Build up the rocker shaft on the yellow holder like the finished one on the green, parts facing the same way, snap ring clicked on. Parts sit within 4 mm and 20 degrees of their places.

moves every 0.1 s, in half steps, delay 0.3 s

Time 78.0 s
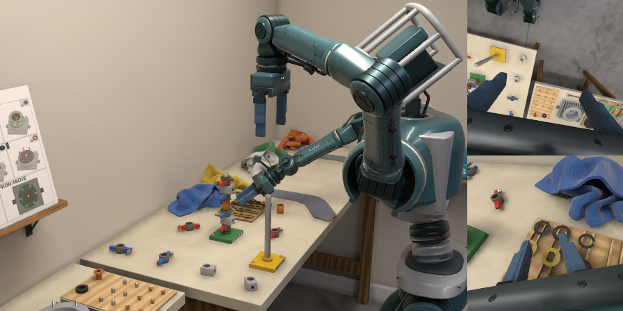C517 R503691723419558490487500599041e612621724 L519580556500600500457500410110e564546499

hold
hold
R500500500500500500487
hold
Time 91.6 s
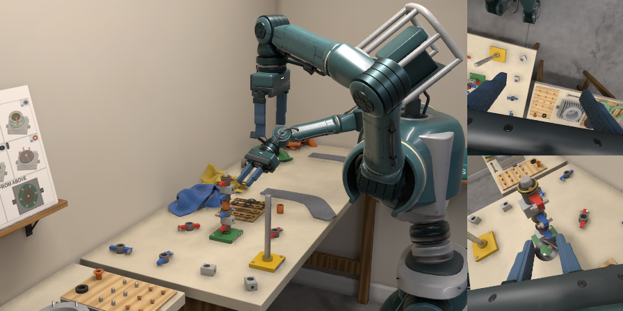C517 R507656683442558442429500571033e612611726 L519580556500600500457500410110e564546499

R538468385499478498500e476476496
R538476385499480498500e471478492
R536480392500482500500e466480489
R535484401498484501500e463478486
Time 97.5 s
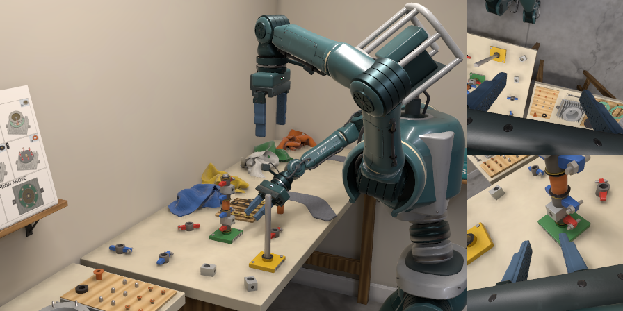C517 R510683681429558459451501587042e611616725 L519580556500600500457500410110e564546499

R469518598500534500500
R475514575500526500500
R482508549502518499500
R494508524
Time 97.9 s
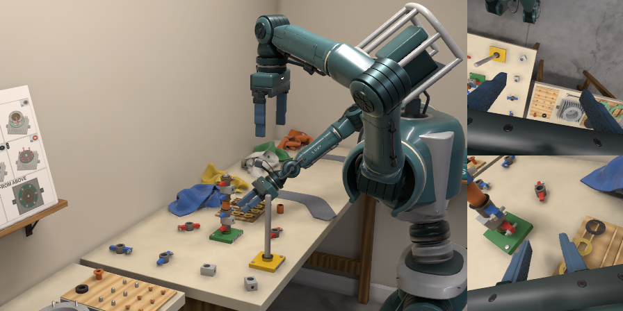C517 R503687705420557482478500598042e604609724 L519580556500600500457500410110e564546499

hold
R501502502
hold
hold
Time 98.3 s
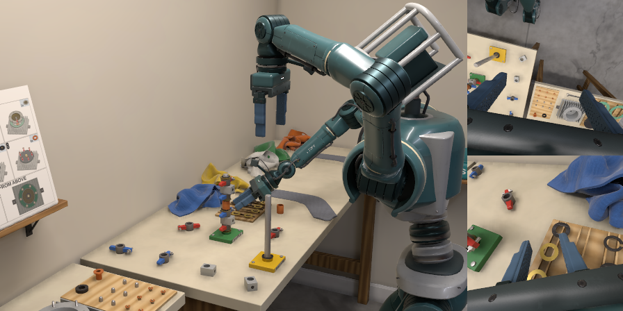C517 R500689714419558491489500599042e601608722 L519580556500600500457500410110e564546499

hold
hold
R497516497
R495530495
R495534495
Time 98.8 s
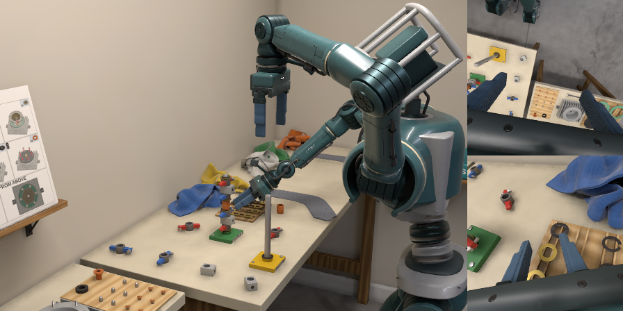C517 R500689714419558491489500599042e601608722 L519580556500600500457500410110e564546499

R496528499
R500518500
hold
hold
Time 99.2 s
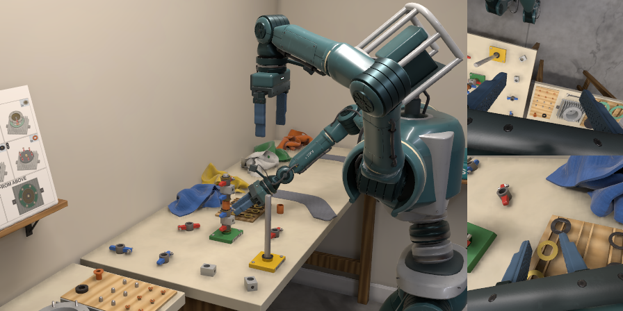C517 R498695713419558491488500599042e600614721 L519580556500600500457500410110e564546499

R500500500500502500486
hold
hold
hold
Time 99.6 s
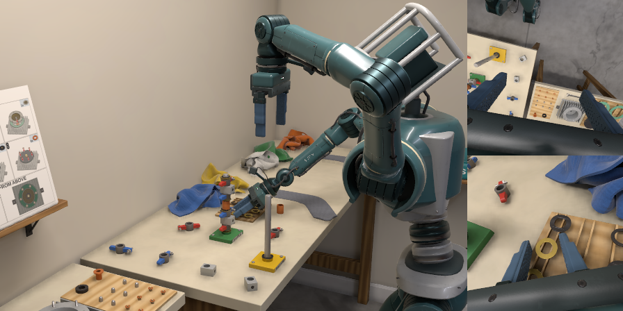C517 R499696713419558491489500599042e599614721 L519580556500600500457500410110e564546499

R500496500
R500484500
R500470500
R500466500
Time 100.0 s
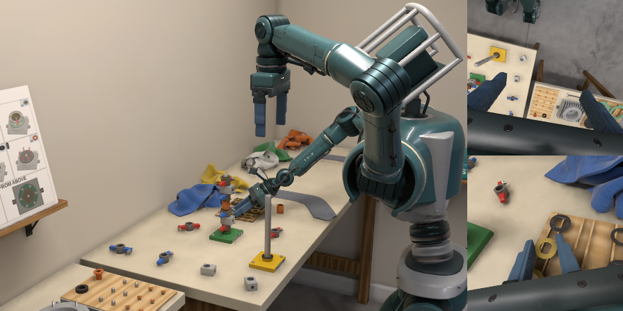C517 R499696713419558492489500599031e599613721 L519580556500600500457500410110e564546499

R500470500
R500484500
hold
R500500500
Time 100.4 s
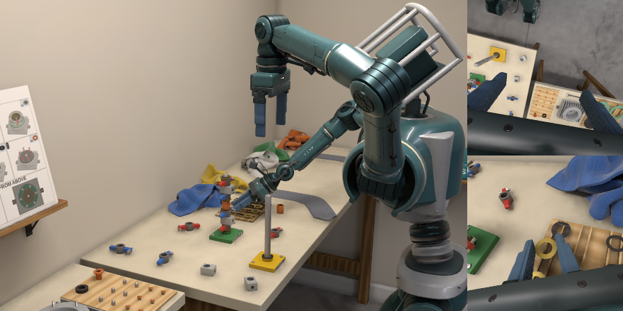C517 R499689713419558492490500599031e599607722 L519580556500600500457500410110e564546499

hold
R501498498500498500500
R504486484500492500500
R510472468500486500500
R516452446500476500500
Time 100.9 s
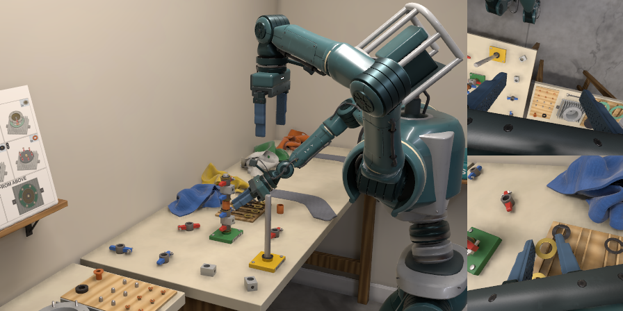C517 R499688713419558491489500599031e599607722 L519580556500600500457500410110e564546499

R521436428500466500500
R527426418500462500500
R528420413498460501500
R528418407498458501500
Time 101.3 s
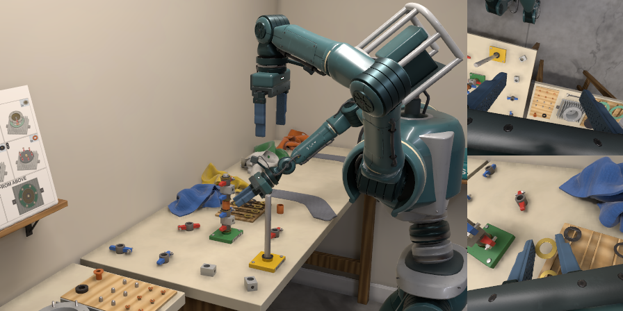C517 R501681704421558481476500597031e607607725 L519580556500600500457500410110e564546499

R530422406500458500500
R531426402500458500500
R530434400498460501500
R531442396498462501500
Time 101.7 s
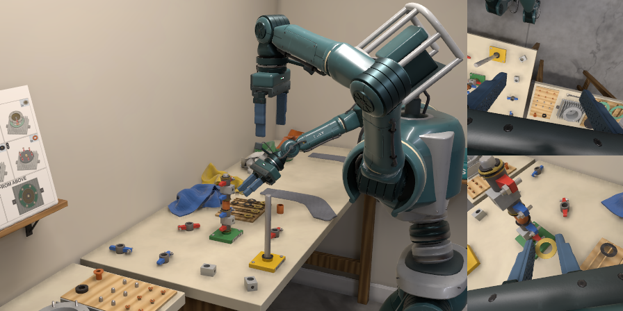C517 R507664686430558459449500586031e614607726 L519580556500600500457500410110e564546499

R534448391500464500500
R534458391500466500500
R533464389500468500500
R533472395499472498500
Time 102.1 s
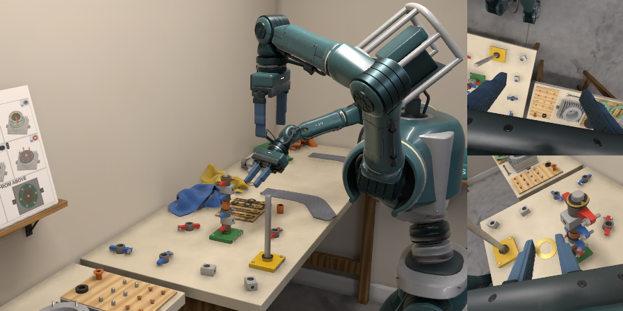C517 R513651665444557440427500568031e611605726 L519580556500600500457500410110e564546499

R531480404499476498500e456480483
R522486429500484500500
R514492454500490500500
R507496479498494501500
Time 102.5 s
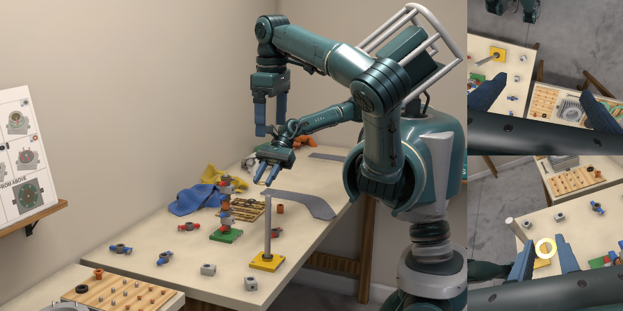C517 R520644642459558430414500551031e602601723 L519580556500600500457500410110e564546499

R502498493
hold
hold
R499502488
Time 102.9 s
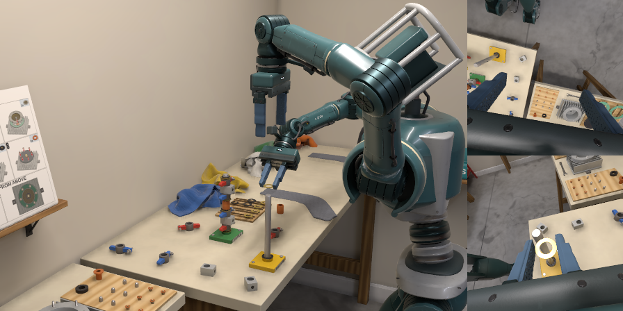C517 R523642634464557427410500545031e599600722 L519580556500600500457500410110e564546499

R497502476
R496504464
R496504462
R497502468
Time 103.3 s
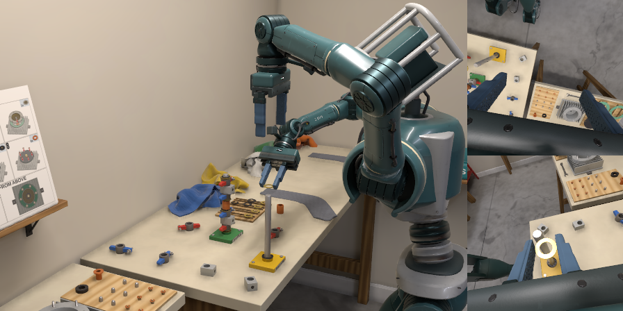C517 R523642632464557426410500544031e598600721 L519580556500600500457500410110e564546499

R498502478
R499510488
R499516496
R500516500
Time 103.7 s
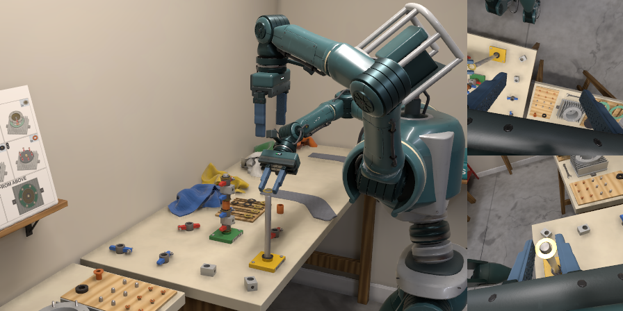C517 R522643625464557427410500545031e593598718 L519580556500600500457500410110e564546499

R500514500
R500508500
hold
hold
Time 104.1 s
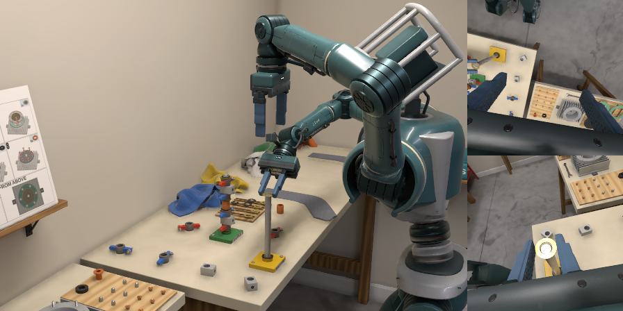C517 R522646624464557426410500545031e592599718 L519580556500600500457500410110e564546499

R500518500
R498538501
R498562501
R498570501
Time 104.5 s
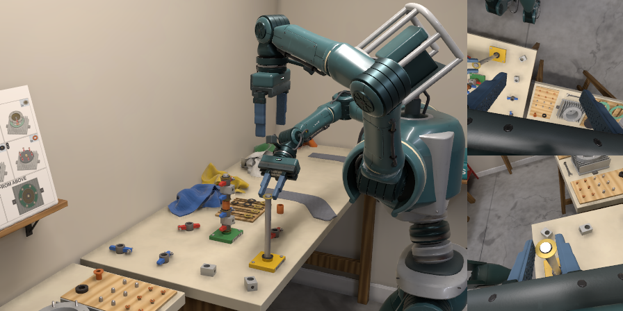C517 R522646624464557426410500545031e592600718 L519580556500600500457500410110e564546499

R501574502
R499574502
R498574501
R498574501e491536490
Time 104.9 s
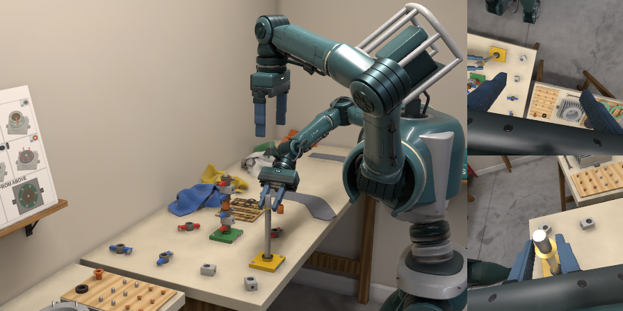C517 R522659624464557426410500544032e590608717 L519580556500600500457500410110e564546499

R498574501e493538490
R498574501e497548488
R498568501e501550489
R499558502e504544491
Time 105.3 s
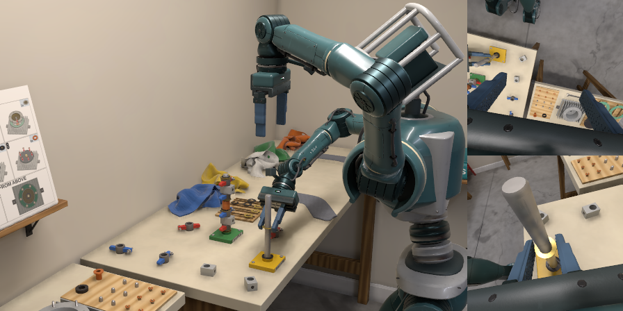C517 R522675624464557426410500544032e589617715 L519580556500600500457500410110e564546499

R499544502e504534493
R499530502502502499512e503522495
R499514502e501510498
R499504502500500500500e502504499
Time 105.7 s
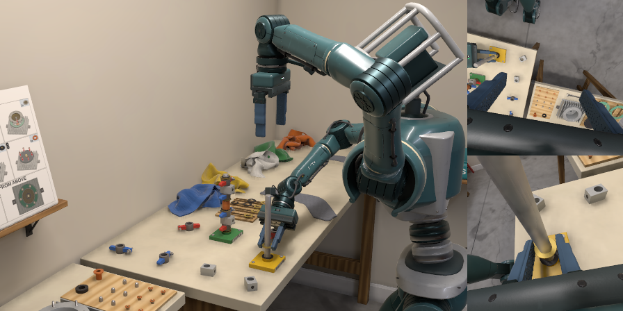C517 R522688624464557426410500544031e589626713 L519580556500600500457500410110e564546499

Re500498500
hold
hold
hold
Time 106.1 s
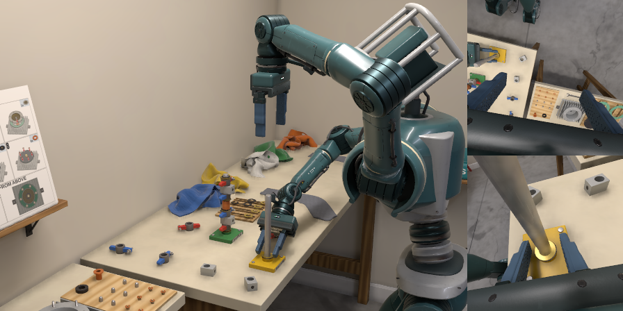C517 R522691624464558427411500545043e590628713 L519580556500600500457500410110e564546499

R508488512
R515474531
R523462558504500499500
R528460577509502495500
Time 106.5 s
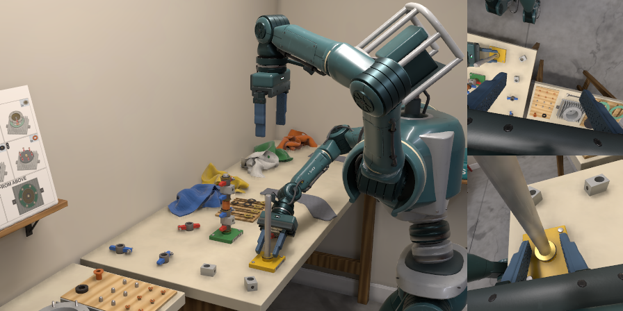C517 R523690625464558427411500545043e590627713 L519580556500600500457500410110e564546499

R524466599518504491500
R517480612525506487500
R514496617531506483500
R514510617530506481500
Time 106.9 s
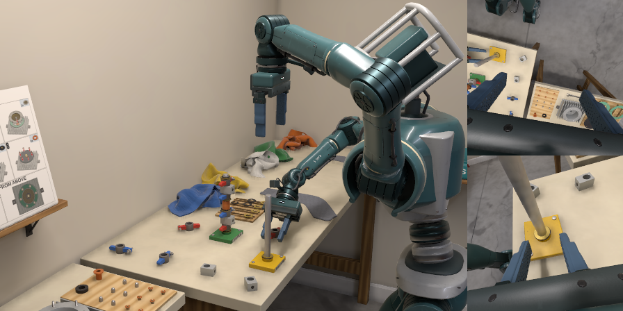C517 R527683641464564432411500546043e601619721 L519580556500600500457500410110e564546499

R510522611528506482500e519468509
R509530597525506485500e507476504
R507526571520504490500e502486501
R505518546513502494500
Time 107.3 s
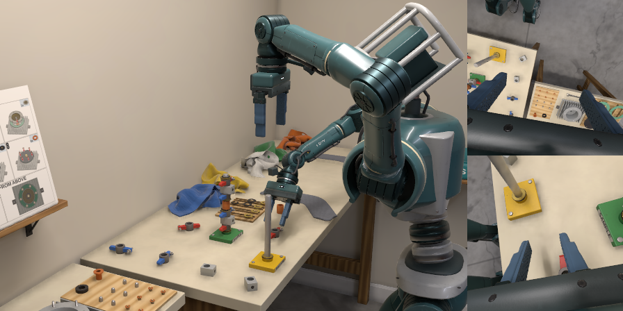C517 R530684665471580448413501550043e608610725 L519580556500600500457500410110e564546499

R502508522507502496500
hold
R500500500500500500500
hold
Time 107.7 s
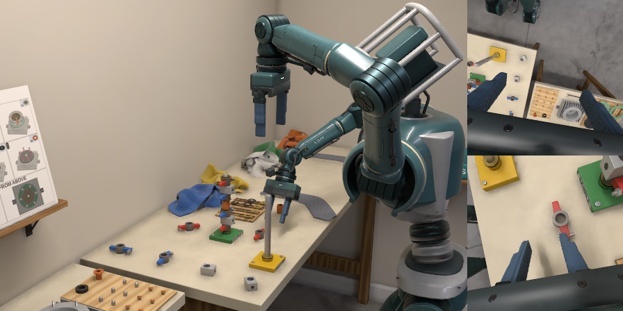C517 R531688676474587457415500552043e608608725 L519580556500600500457500410110e564546499

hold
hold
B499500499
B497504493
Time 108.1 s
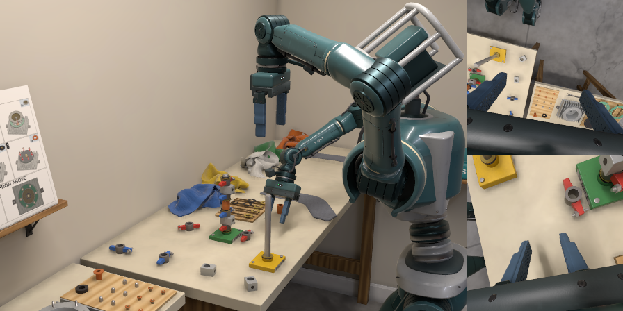C517 R531688676474587457415500552043e608608725 L519580556500600500457500410110e564546499

B493510481
B487518466
B482525454
B479531445
B478534439
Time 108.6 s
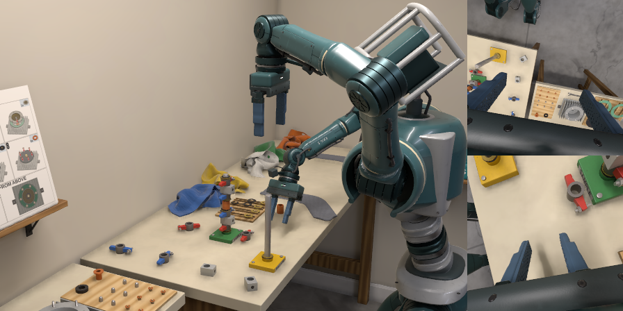C517 R537688676472587459417500556043e616608721 L518580557500600499453500412110e560546497

B477536435
B477535436
B479533440
B481528448
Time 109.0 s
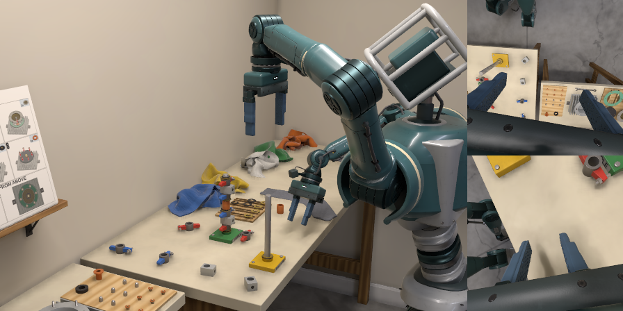C517 R554688672465587464429500570043e640608702 L515580558500600499438500421110e546546492

B485522459
B490515472
B495508486
hold
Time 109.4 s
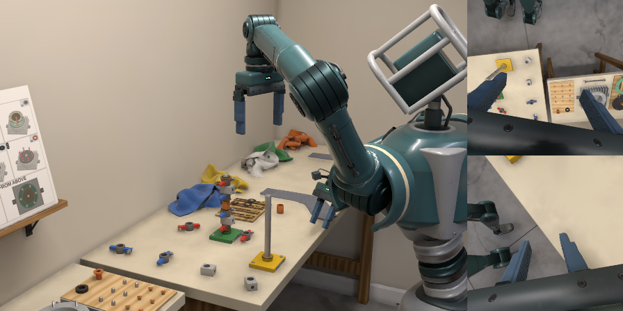C517 R569688666460587470440500580043e658608683 L512580559500600499427500432110e533546490

hold
hold
hold
hold
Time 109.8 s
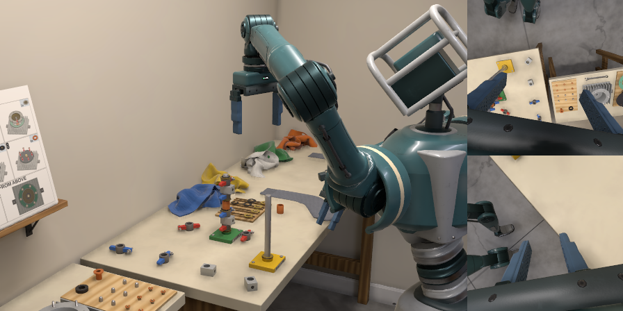C517 R571688665459587471442500582043e661608679 L512580559500600499425500434110e531546490

hold
R491498496499500502500
R474490489494498510500
R452482478491498521500e488506501
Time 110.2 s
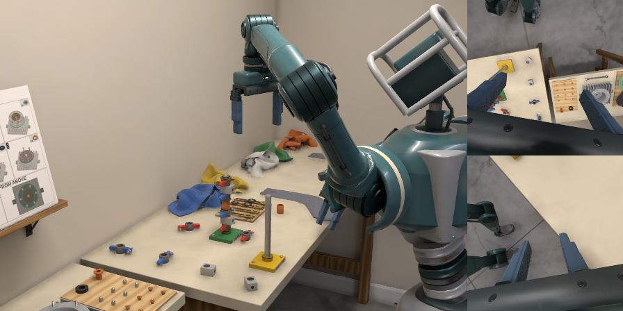C517 R571688665459587471442500582043e661608679 L512580559500600499425500434110e531546490

R429470470488500530500e480508502
R409458465486500537500e467520501
R393446466483504544500e463524500
R383438468485510550500e462530498
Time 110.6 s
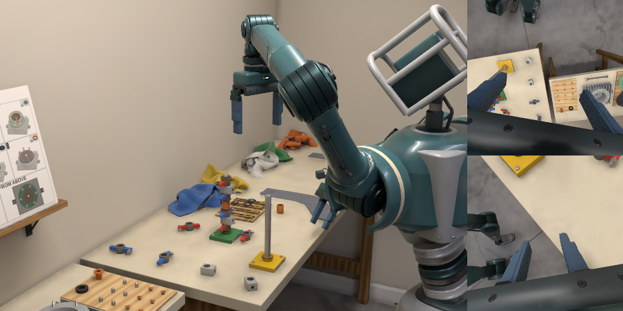C517 R561684661448579466442497581043e658610680 L512580559500600499425500434110e531546490

R378430480485518552500e457536495
R378426495485528552500e452540493
R383430514484538548500e451546489
R396444529486544539500
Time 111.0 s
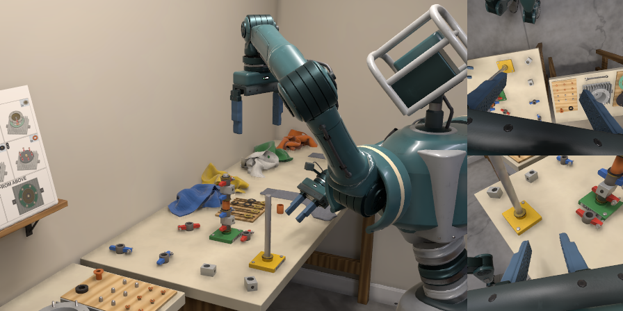C517 R537672655423553463450487586043e649616679 L512580559500600499425500434110e531546490

R411464544489550528500e453550482
R427486552488554516500e452550478
R448516552488554501500e458550475
R466536543487550489500e461546473
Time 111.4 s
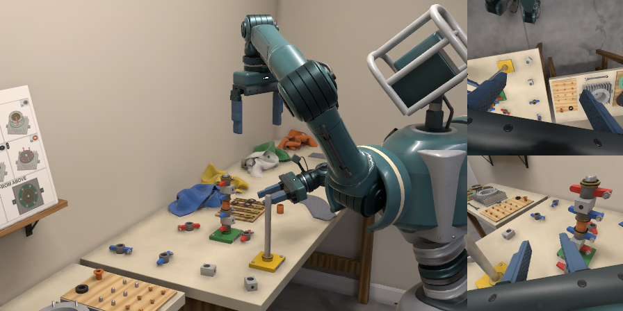C517 R515660660404525486483486597043e638625676 L512580559500600499425500434110e531546490

R482556532486544479500e465546472
R493568519484536473500e469544471
R503570503485526469500e473538472
R509564493486520471500e476530475
